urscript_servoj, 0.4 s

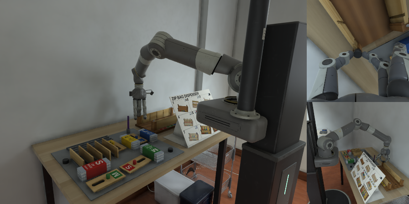R joints -38 67 -50 73 31 74 166, 722 122 103, 0 0 -100, -91 41 0, 23, tips 0 -25 176, 30 108 171, 0 22 178, -30 95 176. Torso joints 764. Base. Camera -404 749 493, 81 -54 -24, -55 -84 2
servoj([-0.6595, 1.1667, -0.8640, 1.2805, 0.5483, 1.2839, 2.9043])
rq_move(216)
set_thumb([0.000, -0.025, 0.176])
set_index([0.030, 0.108, 0.171])
set_middle([0.000, 0.022, 0.178])
set_ring([-0.030, 0.095, 0.176])
set_torso([0.764])
set_base([0.000, 0.000, 0.0000])

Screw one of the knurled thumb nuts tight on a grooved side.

servoj([-0.6118, 1.1187, -0.7589, 1.2843, 0.4624, 1.2237, 2.5189])
rq_move(199)
set_thumb([0.000, -0.030, 0.176])
set_index([0.030, 0.112, 0.168])
set_middle([0.000, 0.027, 0.178])
set_ring([-0.030, 0.102, 0.173])
